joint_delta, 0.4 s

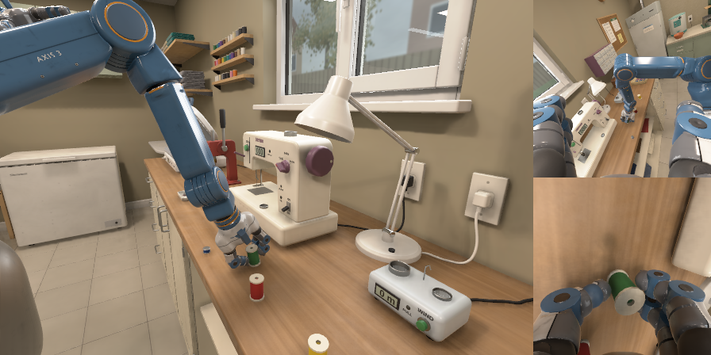R joints 3 54 -46 113 142 22 -125, 441 -456 39, 40 -27 -88, 68 -56 48, 24, tips 0 -24 115, 15 23 116, -16 22 117. L joints 26 19 35 86 49 91 -30, 411 59 583, -27 -95 -16, -87 31 -38, 115, tips 0 72 116, 15 -71 117, -15 -71 117. Torso joints 302. Camera -104 -659 388, 93 27 -26, 28 -96 -1

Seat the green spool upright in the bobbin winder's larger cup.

R582419548459418430520484t500504498i499497499m500498499 L500500500500500500499500
